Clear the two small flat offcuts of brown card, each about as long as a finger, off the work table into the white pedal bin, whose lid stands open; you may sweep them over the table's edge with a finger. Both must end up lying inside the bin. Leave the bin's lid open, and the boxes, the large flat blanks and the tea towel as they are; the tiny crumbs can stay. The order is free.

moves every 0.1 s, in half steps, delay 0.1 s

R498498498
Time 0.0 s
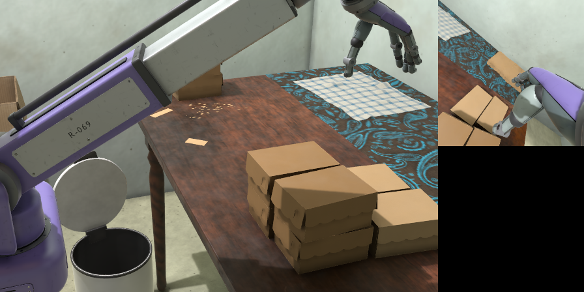C526 R573584502500600500594500533093t515490622i521603619m504605623r487605619l472601598e527547489

Rm500499500
Ri498500500m500485501r500493502l500498501
Ri496500500m500461494r500464501l501481507
Ri495500500m501442477r501442485l504457503
Rm502449466r503439464l509440482
Rm502470470r504461462l509452467
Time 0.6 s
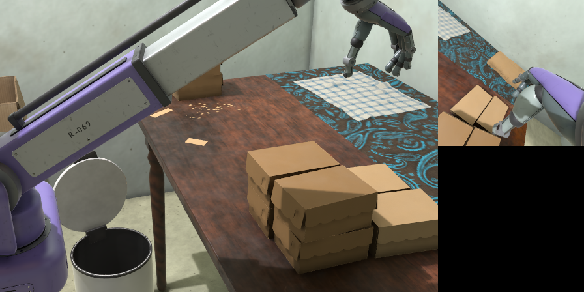C526 R573584502500600500594500533074t515490622i517603619m505556611r487558615l474571605e527547489

Rr503484472l507474470
Rm501497493l503492483
Rm500499498l502498495
R489506511500502500500t500504500i499497501r500499497l501500498
R472520526500506500500t500508500i499494502
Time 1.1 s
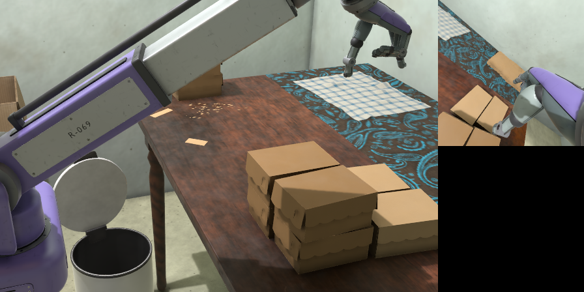C526 R573584502500600500595500533065t515490622i516603619m506536587r491532580l482532572e527547489

R451534545500512500500t500510500i499491503
R436544558500514500500t500510499i500490502r500500499
R428552567500516500500t500510496i500490497
R426554569500516500500t500511489i500490491
R427554571500518500500t500510487i500490486
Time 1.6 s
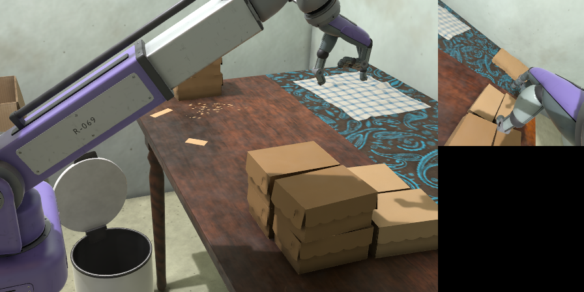C526 R559594516500600500598500522042t515506620i515589620m506536587r491531579l482533571e514556501

R426552569500516500500t501509489i501490487
R426552569500516502500t501509493i502490492
R424552569500516502500t502510495i502490497
R424552569500516500500t501510497i501491499
R424554569500516500500t500504499i501495498m500500499r500500499l501500499
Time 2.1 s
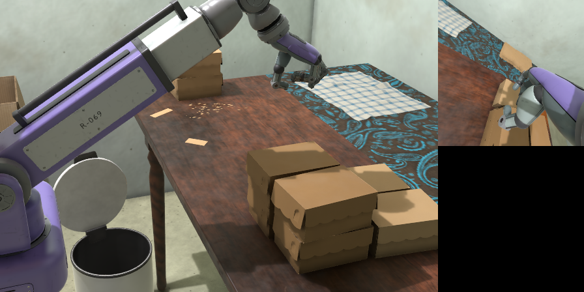C526 R540608534500600500600500507018t517521605i517573606m506536587r491531579l482533571e495569519

R426552569500516500500t500512496i502486494m500499496r500499496l501499497
R428552569500516500500t500500499i500499500m500501500r500500499l500500501
R426552569500516500500t501501500m500500501l500500501
R426552569500516500500r500500501
R426552567500516500500m500500501
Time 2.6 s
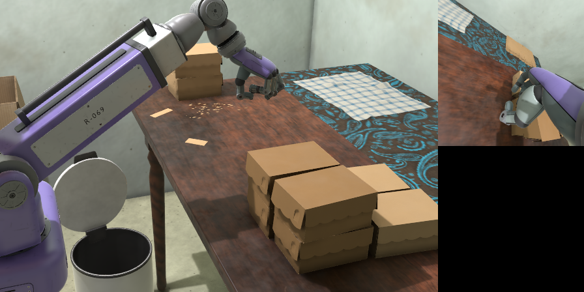C526 R522622553501600499600499492009t517527604i518567605m506536586r491531578l482532570e477582537

R426552567502516500500
R426552567502516500500
R426552569500514500500
R426552569500514500500
R424552569500516498500
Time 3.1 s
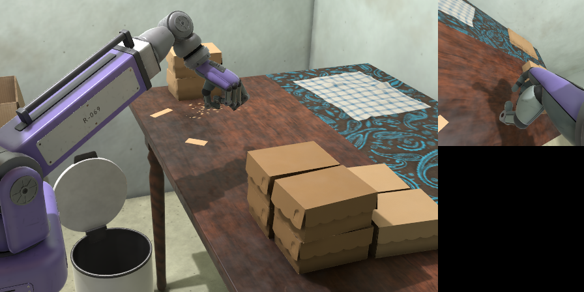C526 R503636571502600499598498478010t518527604i517569605m506536587r492531578l482532570e461594554

R426550567502516498500
R428550567502514500500
R438544556500512500500
R451534545500510500500
R470520526500508500500
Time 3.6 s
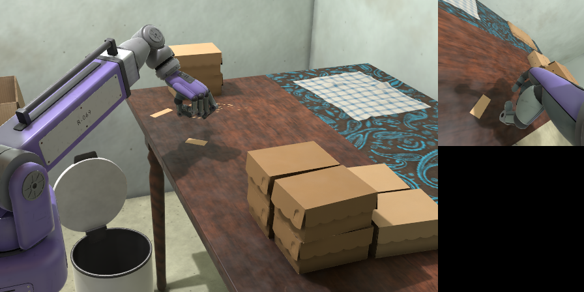C526 R486649587505600498594495466010t518527604i517569605m506536587r492531578l482532570e446605571

R487508511
hold
hold
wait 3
R502498496
hold
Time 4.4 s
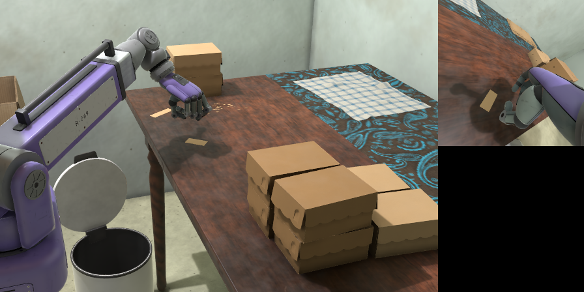C526 R483651590504600498593495464010t518527604i517569605m506536587r492531578l482532570e443607576

hold
hold
R506520504500498500500
R515544507
R523564508502498500500
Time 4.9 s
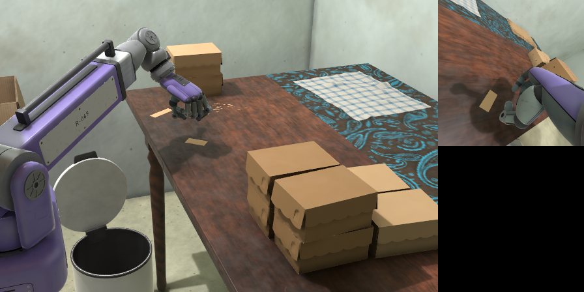C526 R483652590504600498593495464010t518527604i517569605m506536587r492531578l482532570e444608575

R523568508502498500500
R514558505
R506544502
R502532500
R502526498
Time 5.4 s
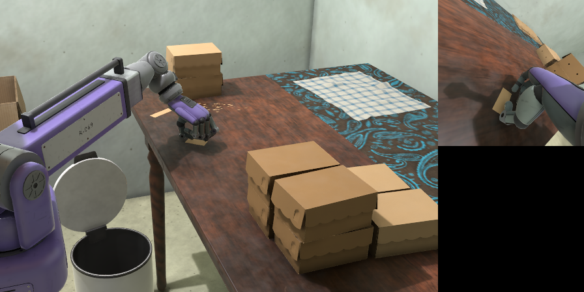C526 R488667592504600498594495465010t518527604i517569605m506536587r492531578l482532570e447620577

R500516498
hold
hold
R502510498t500503501i500496500m500499498r500500498l501500499
R502506498t500507499i501492498m500498496r500499496l501499496
Rt501510498i502490497m500498496l502499496
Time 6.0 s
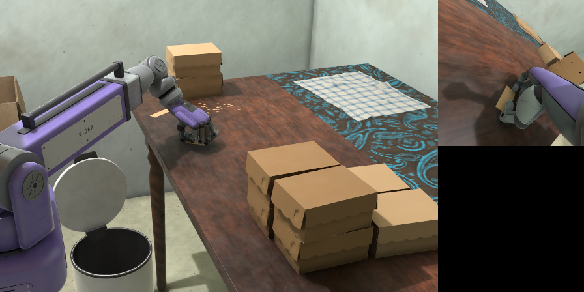C526 R488669592504600499594495465008t518528602i518568604m506536586r492531577l482532569e447622577

Rt501508499i501493498m500498496r500499496l502499496
Rt501505500i500498500m500498496r500499496l502500496
Rm500499496r500499496l501500496
R502504498t500502501i500501502m500499496r500499496l501499496
Rm500499496r500499496l500500497
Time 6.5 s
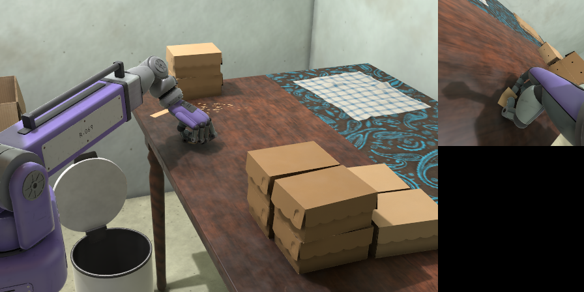C526 R488669592504600499594496465000t518536601i519560602m506533579r492529572l484531562e447622577

Rt500502501i500500501m500500497r500500497l500501500
Rt500505499i500496499m500501499l500501502
Rt501509497i501492497m500501499r500500498l500500501
R500504500t501510496i502491496m500500497r500500496l501500499
Rt501509497i501492497m500499496l501500497
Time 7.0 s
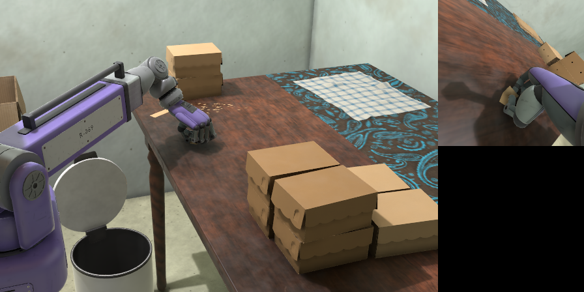C526 R488670592504600499594496465000t518541600i520556601m507533576r492529569l483531561e447622577

R502500498t501509497i501493497m500499496r500500496
R502498498t501509497i501493497m500500497r500500496l500500498
R502496498i502492496
R500492498t502509496i502491495
R500482498t501509495m500500499
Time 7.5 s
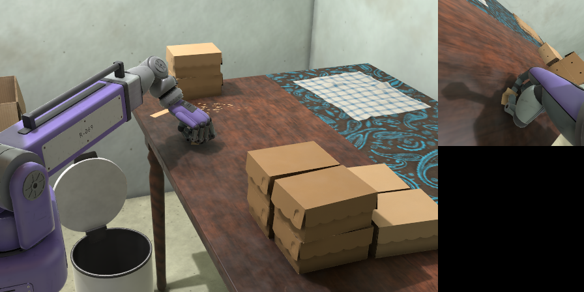C526 R488669592504600499594495465000t518543602i522555602m507533571r492529564l483531557e447622577

R500470498t501510494
R500454498
R500448498
R500460498
R500482498
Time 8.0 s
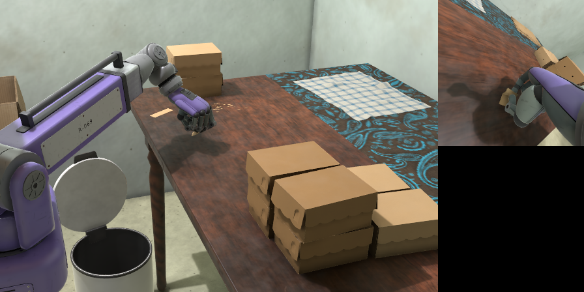C526 R488660592504600499594496465000t517543602i519556603m507533570r492529564l483531557e447615577

hold
hold
hold
hold
hold
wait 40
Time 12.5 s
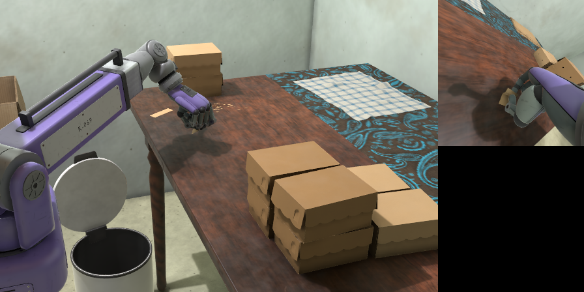C526 R488659592504600499594495465000t517543602i519556603m507533570r492529564l483531557e447614577

hold
hold
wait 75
R472498496496498504500
R439498490491494509500
R411498486487492513500
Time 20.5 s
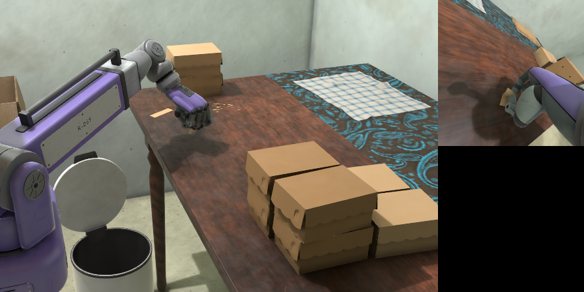C526 R484659592502600497594497466000t517543602i519556603m507533570r492529564l483531557e446613577

R395498485485492515500
R385502484485492517500
R383508484485490519500
R385520486484486523500
R387532490484484525500
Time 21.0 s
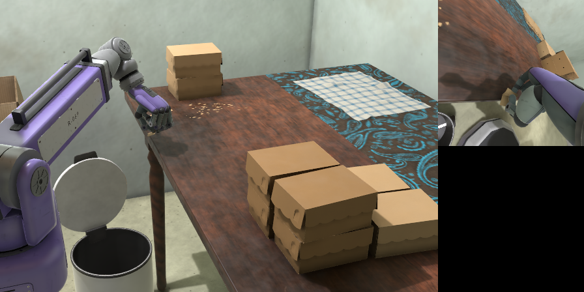C526 R456660588490598484596505474000t517543602i519556603m507533570r492529564l483531557e428613576

R399550495486480527500
R412566500488476529500
R434582506490474529500
R453590513494470528500
R469598516496468528500
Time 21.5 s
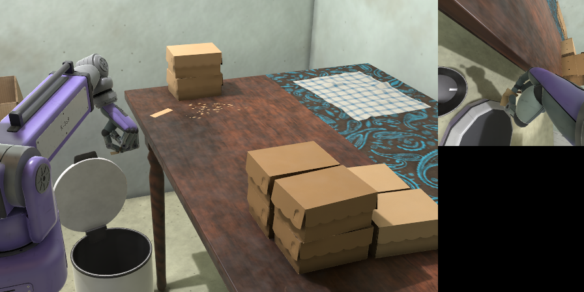C526 R434676588474592469596525492000t517543602i519556603m507533570r492529564l483531557e416622577

R479600519500468526500
R485602521502468524500
R489602521504466524500
R491606521505466522500
R493606520505466522500
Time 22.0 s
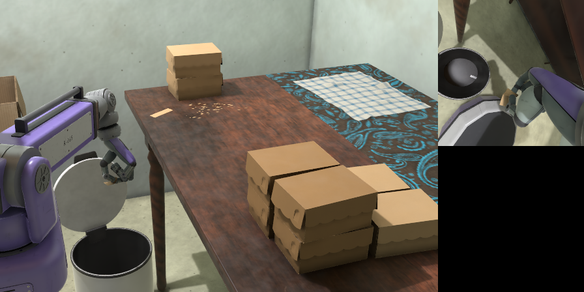C526 R428702593465584460587546519000t517543602i519556603m507533570r492529564l483531557e418641580

R493606520507468522500
R495610522507468522500
R495612522507468522500
R495610522507466522500
R497610522510468523500
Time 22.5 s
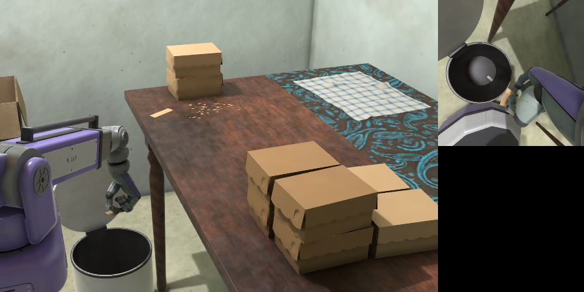C526 R427731598462579452567559544000t517543602i519556603m507533570r492529564l483531557e423663583

R499608522510468523500
R500608524510470523500
R497604522510470523500
R499588518509476519500i502490494
R501566514509482515500
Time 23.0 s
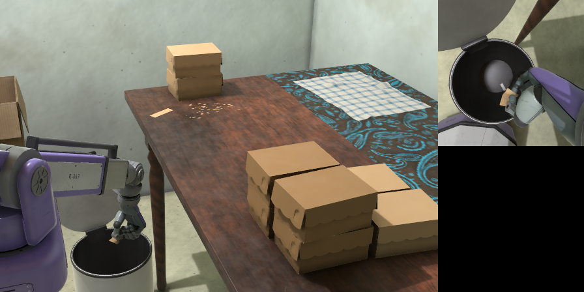C526 R426758604459574447539567564000t517543602i519556603m507533570r492529564l483531557e431688589

R501536508505490510500
hold
hold
hold
Rt502507496i501493495m500500501r499500500l500500501
Rt501497501i500503499m500502505r499500503l501499505
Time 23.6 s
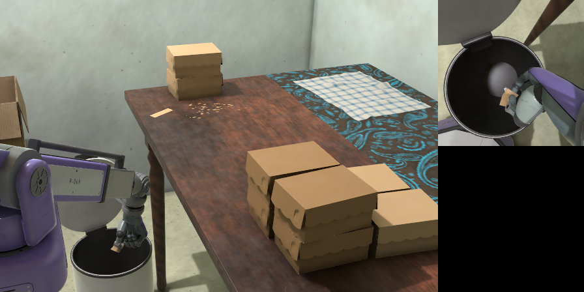C526 R426765605459573446531567568000t517543602i520555603m507533570r492529564l483531557e435697591

Rt500483504i498516502m500500511r499501510l500501508
Rt500478504i497520503m500501512r500501508l500501508
Rt499481503i498517502m500502511
Rt500489502r500501503
Rt500496500i500502500m499502504r500501503l500501502
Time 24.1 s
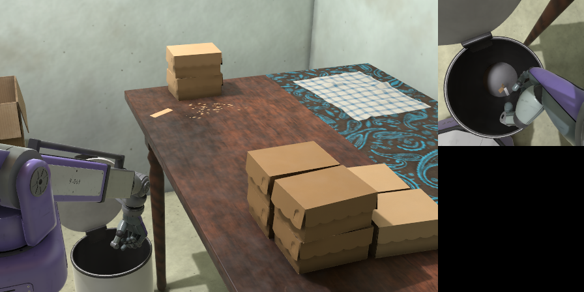C526 R426765606459574446531567568015t516523606i517574605m507534583r492530574l482532565e435697591

Rt500499499r500501503l500501502
Rr500501503l500501505
Rl500500504
hold
hold
R498472502506500496500
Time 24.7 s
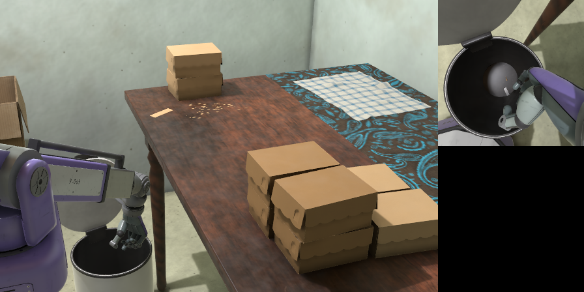C526 R426765606459574446531567568021t516520606i517576605m506536587r492531578l482532570e435697591

R494442506509500491500
R491412511513500487500
R489396513517500487500
R489386513517500487500
R491386513517500487500
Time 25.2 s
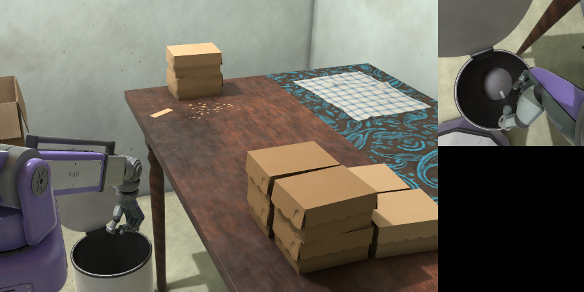C526 R425750608465581453536558573021t516520606i517576605m506536587r492531579l482532570e429682587

R491386515517500487500
R491384517517498487500
R493384517515498489500
R495384514515500489500
R495384514515500491500
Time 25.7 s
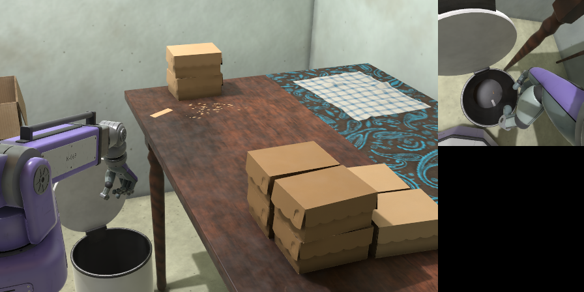C526 R423721612476591465541542581021t516520606i517576605m506536587r492531579l482532570e422657582

R497386516515500491500
R499386518515500489500
R503388518515502489500
R507388520515502489500
R513388521515502491500
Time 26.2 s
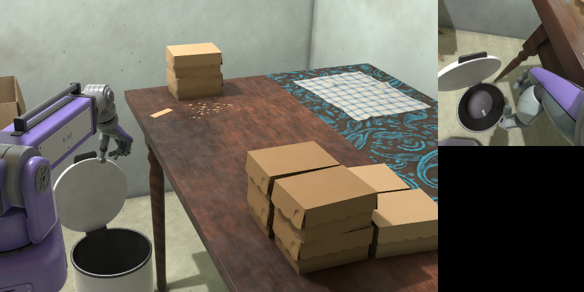C526 R423692617485596478545527585021t516520606i517576605m506536587r492531579l482532570e417635578

R526392524515504489500
R542398529515508489500
R559414536513510489500
R573426539513512491500
R585440542511514491500
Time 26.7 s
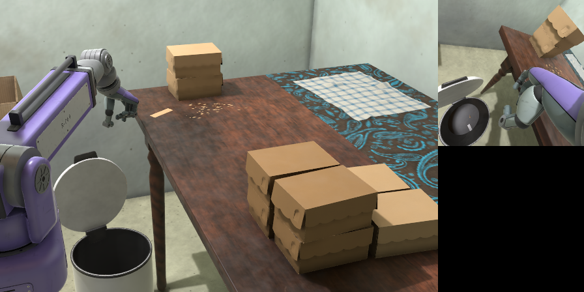C526 R431667624493599491551511585021t516520606i517576605m506536587r492531579l482532570e419617579

R593450544509516491500
R595462544507516491500
R591468540507516491500
R578476533508514493500
R558482524506510496500
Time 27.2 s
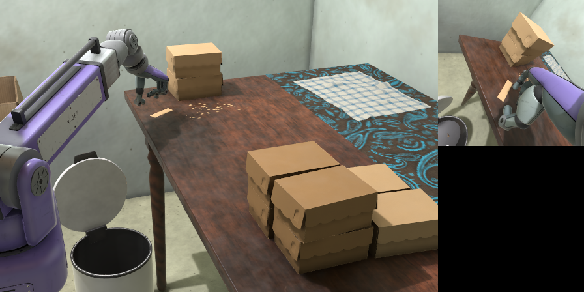C526 R454655636499600499562501578021t516520606i517576605m506536587r492531579l482532570e433609588

R533490514
R510496503502502498500
R500498498
hold
hold
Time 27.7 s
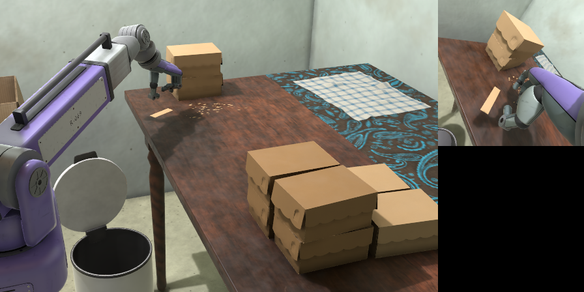C526 R462653639501600502566498575021t516520606i517576605m506536587r492531579l482532570e438608591

R501518508
R499536516500498500500
R497552522
R497554520500498500500
R497548514
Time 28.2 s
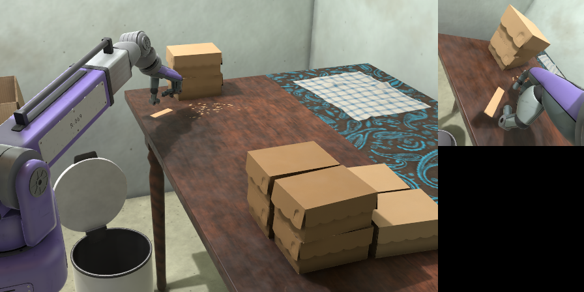C526 R462659642502600502565498576021t516520606i517576605m506536587r492531579l482532570e438613594

R498536504
R500528500
R500524498
R500514498
hold
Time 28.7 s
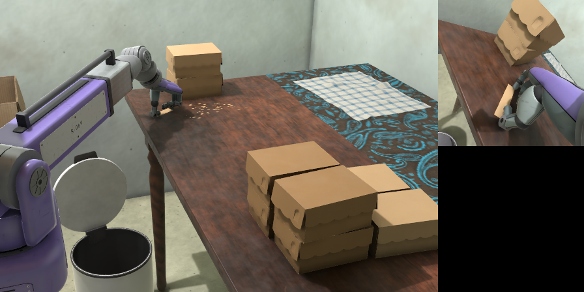C526 R461668644501600502565498576020t516520605i517576605m506536587r492531579l482532570e438621596

hold
Rt501501500i500498500
R502508500t501504499i500495500
hold
Rt501505499i500495500
Rt501504500
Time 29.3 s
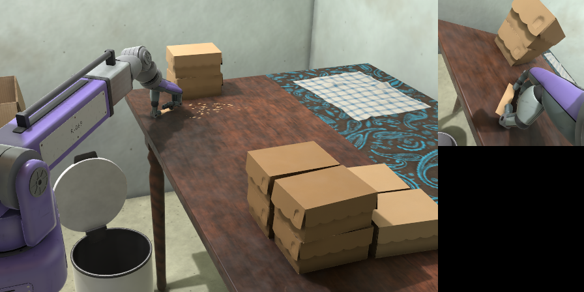C526 R462669644501600502565498576016t516523604i517574605m506536587r492531579l482532570e438621596

R500506496t501504500i500496500
hold
Ri501496500
hold
Rt500502501i500496501
Ri500496501
hold
Rt501502500i501496500
Rt501502500i501496500
Rt500502500i500496500
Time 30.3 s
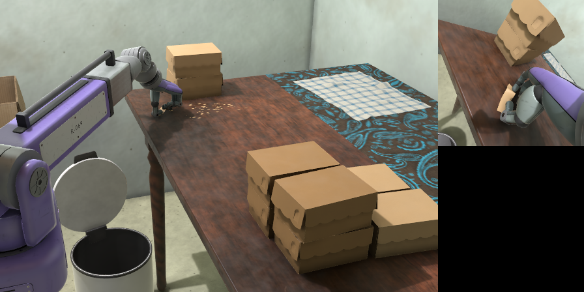C526 R462669644502600502565497576008t517529604i518569605m506536587r492531579l482532570e438621596

Rt500502500i500496500
Ri500496500
Rt500502500
Rt500502501i500496501
Rt500502501
Rt500502501i500496501
Rt500503500i500496500
Ri501496499
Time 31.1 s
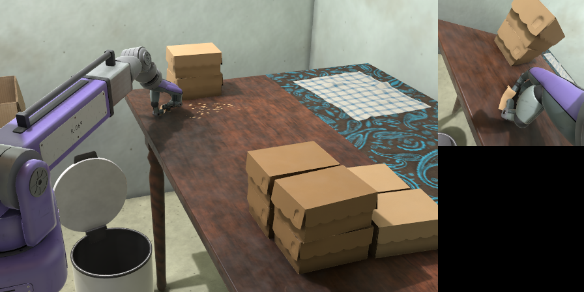C526 R462669644502600502565497576001t517533604i518563604m506536587r492531579l482532570e438621596

Rt501503500i501496499
Ri501496500
Rt500502501i500496500
Rt500502501i500496500
Rt500502501i500496499
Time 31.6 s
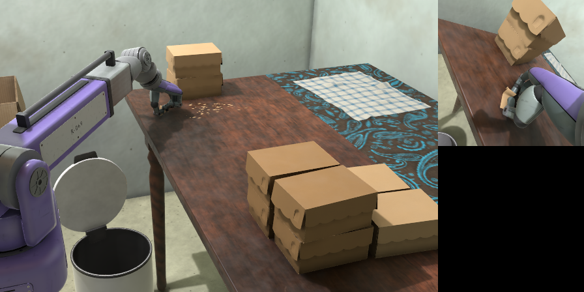C526 R462669644502600502565498576000t517537603i520557603m506536587r492531579l482532570e438621596

Rt500503501i500496499
Ri501496499
Rt501498501
Rt500499501i500499500
Rt501504498i501495497m500500498r500499497l500500499
Rt501509496i501492494m501498496r500499496l501499496
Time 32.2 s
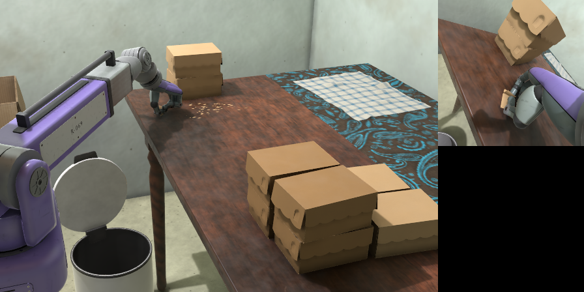C526 R462669644501600502565498576000t517539603i520553603m506536587r492531579l482532570e438621596

Rt502512494i502489492m501498496r500499496
R500500498m501498496r500499496l502499496
R500496498m500498496r500499496l502500496
R500494498m500498496r500499496l501500496
R500488498m500499496r500499496l501499496
